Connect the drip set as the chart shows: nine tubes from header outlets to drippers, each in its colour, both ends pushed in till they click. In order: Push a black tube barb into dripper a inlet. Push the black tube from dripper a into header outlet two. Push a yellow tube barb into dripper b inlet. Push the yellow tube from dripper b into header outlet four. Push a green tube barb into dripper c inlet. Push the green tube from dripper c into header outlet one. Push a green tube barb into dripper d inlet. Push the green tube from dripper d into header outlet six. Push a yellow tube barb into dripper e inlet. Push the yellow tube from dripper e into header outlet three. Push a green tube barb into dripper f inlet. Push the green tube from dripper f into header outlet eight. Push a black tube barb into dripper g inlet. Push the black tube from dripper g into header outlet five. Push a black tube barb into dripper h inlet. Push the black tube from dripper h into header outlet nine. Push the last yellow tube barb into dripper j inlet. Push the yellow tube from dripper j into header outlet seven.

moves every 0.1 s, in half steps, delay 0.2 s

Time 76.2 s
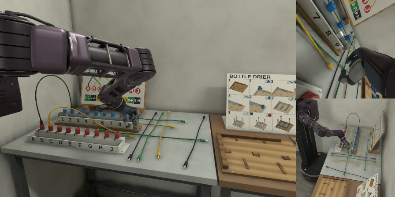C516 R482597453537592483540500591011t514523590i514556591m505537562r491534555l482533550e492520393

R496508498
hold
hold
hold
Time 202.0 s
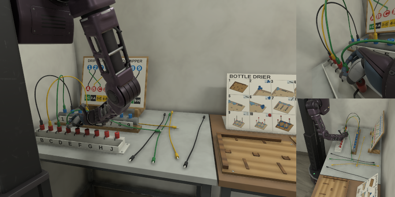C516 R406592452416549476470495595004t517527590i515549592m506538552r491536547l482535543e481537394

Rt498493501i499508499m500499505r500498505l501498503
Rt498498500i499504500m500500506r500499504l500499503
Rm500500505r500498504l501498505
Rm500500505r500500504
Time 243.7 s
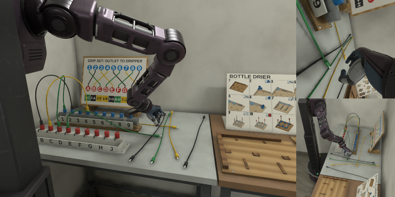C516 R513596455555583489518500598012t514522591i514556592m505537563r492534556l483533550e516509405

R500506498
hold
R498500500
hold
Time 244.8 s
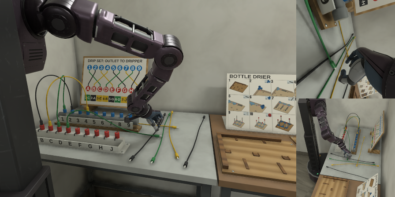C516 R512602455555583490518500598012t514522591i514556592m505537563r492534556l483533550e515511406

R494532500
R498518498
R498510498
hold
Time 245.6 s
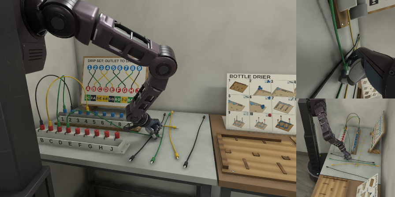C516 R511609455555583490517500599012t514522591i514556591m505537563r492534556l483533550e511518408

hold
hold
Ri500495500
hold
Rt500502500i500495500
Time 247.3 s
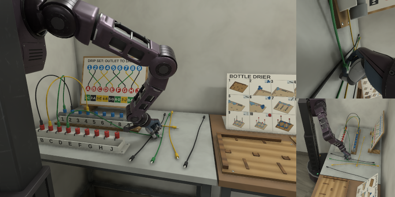C516 R511609455555583490517500599003t515528589i515549591m505537555r492534550l483534545e511517408

R479442509499496514500t500503499i499496498
R471430514497496522500r500501499l500501499
R461420520498494530500r500501499
R455414523498492536500t501505498i501495497
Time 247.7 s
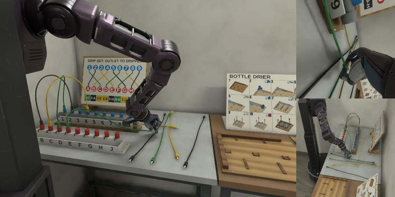C516 R508600457549587491515502599003t514528589i515549591m505538553r492534548l482534543e516509405

R453412523498492538500t501507497i501493496r500501499
R453410523496492538500t501508496i501492495
R453410523496492538500t501509496i502491495
R453412523498492538500t501510495i502490494
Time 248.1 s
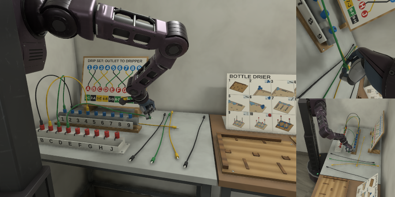C516 R498583461527596491509506599003t515528589i515548591m505538553r492535547l482535543e520496400

R451414525498492538500
R451416525498490538500t501513495i502488494
R449426525496490538500
R446434527496492538500
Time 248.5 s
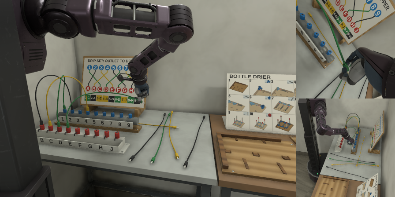C516 R486563467498600490499510600002t515528589i516548591m505538553r492536547l482535543e521489396

R442446530498492538500i501487492
R440454530498492538500t503509496i500489493r499501500
R438460528496492538500t503508497i500490494
R438460528496492538500t502504498i500494496
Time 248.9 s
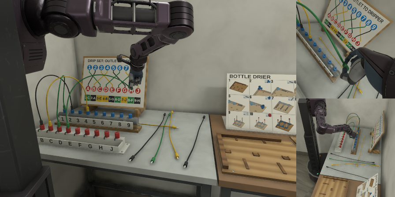C516 R476552471475596488492510599002t513529590i516548592m505538553r492536547l482535543e521489398

R438462528498492536500
R438462530498492536500t501505498i501494497e492512535
R438470528498492536500
R440482528498492536500
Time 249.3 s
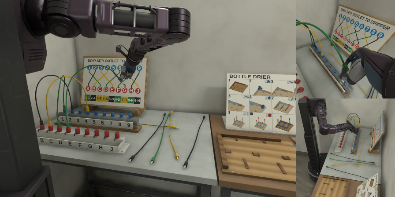C516 R463544477451586484483509598003t515527590i515548591m505538553r491536547l482535543e519492405

R443510525498492534500
R447538523498492532500
R453570519498494530500
R459588519498496528500
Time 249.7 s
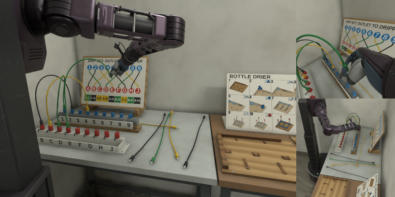C516 R450542483433571479475505597003t515527590i515548592m505538553r491536547l482535543e516499413

R465596514499496522500t501507497i501493496
R471594510499496518500t501508496i502492495e459578521
R480588505501498512500t501510496i502491494
R488582503t501511495i502489493
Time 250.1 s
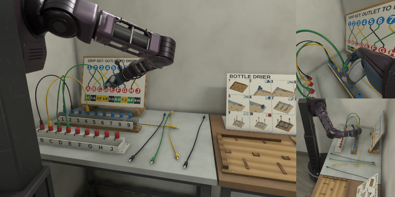C516 R442562487421556475470501595003t515528590i515548591m505538553r491536547l482535543e508516419

R494570498500500500500t502512495i502488493
R498556498t502512494i502488492
R500538498i500488492
R500522500t502511495i502489493
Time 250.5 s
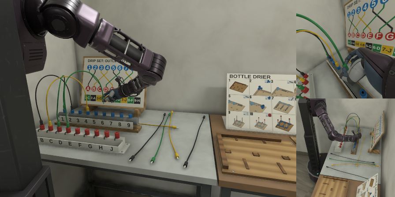C516 R440577487419553474470500595002t515528590i516548591m505538553r491536547l482535543e501526420

R498512500t501507498i502493496
R498506500t500505499i500494497
hold
R498500498
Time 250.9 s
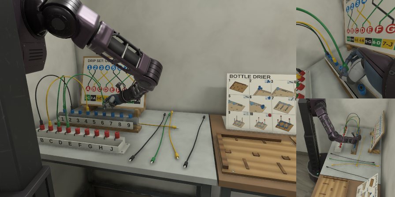C516 R440580487420554474470501595003t516528590i517548591m505538553r491536547l482535543e500528420

hold
hold
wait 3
R498504498505500510500
R500510498509500517500
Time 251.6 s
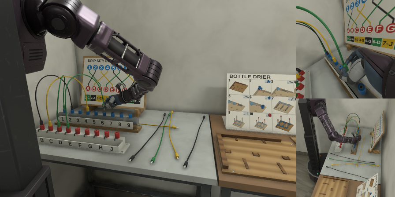C516 R440581487420554475470501595003t515527591i515548592m505538553r491536547l482535543e500528420

R498514496507500514500t500507497e473536488
R498514498t500506497e480526493
R498514498t501506497e486516497
R498512500e488512499
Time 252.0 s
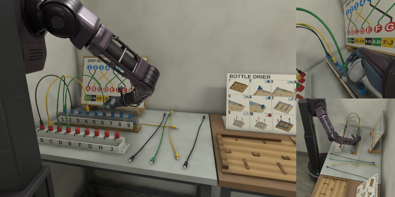C516 R440583487415548477470494595003t515527591i515548592m505538553r491536547l482535543e495534418

R498512498e490510499
R498512496e494508498
Rt500507497i502492496e498504500
Rt500509497i502491495
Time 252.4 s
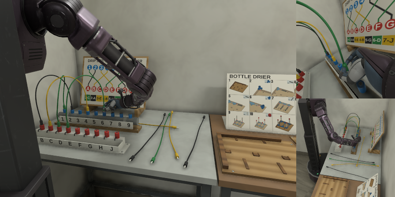C516 R440585487415548477470494595003t516528590i515548591m505538553r491536547l482535543e493536418

Rt500510496i502490494
Rt500511495i502489493
Rt500512494i502487492
hold
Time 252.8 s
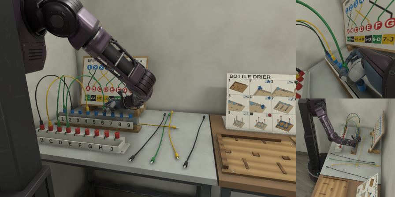C516 R440585487415548477470494595002t516528590i517548591m505538553r491536547l482535543e493536418

hold
hold
hold
R500506494t500514493i503485490
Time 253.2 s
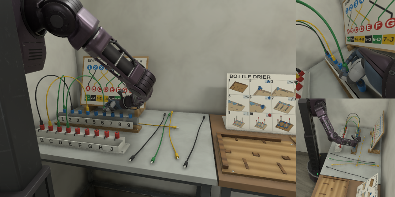C516 R440585487415548477470494595002t516528590i515548591m505538553r491536547l482535543e493536418

R502506492t501519490i504482487
R502510492t501519489i504481486
R500512494
R500514494
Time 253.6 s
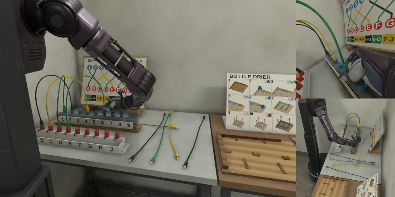C516 R440585487415548477470494595002t516529590i516549591m505538553r491536547l482535543e493536418

R500516494i504480485
R500518496
R502518496
R502518498
